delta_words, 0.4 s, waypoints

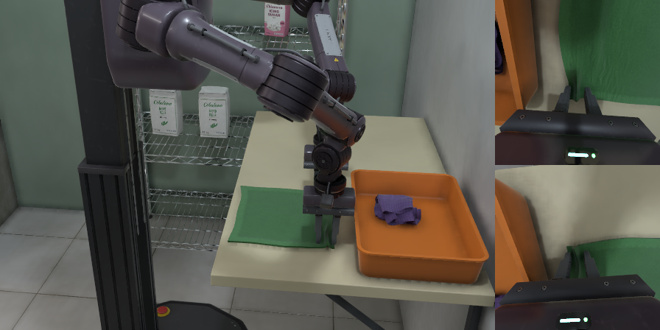R 178 735 1084, 1 100 0, -99 1 11, 24. L 198 735 1299, 0 100 0, -99 0 11, 26. Base. Camera 1531, 0 45 89, 100 0 0

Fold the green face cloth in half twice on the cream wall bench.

R left 8 down 3 tipaway 0 close 16 L left 6 down 3 away 2 tipaway 0 close 13 B500500500
